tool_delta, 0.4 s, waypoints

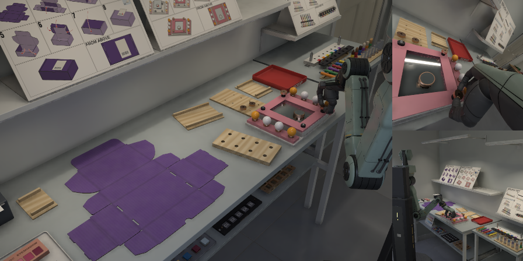R 477 769 1251, 0 100 2, -8 -2 100, 11, tips 22 35 129, 24 76 131, 8 54 76, -13 52 68. Base. Camera 1623, -1 57 82, 100 2 0

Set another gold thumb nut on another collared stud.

R500500504500500500489t500503499i501495498m500500500r500500500 B500500500
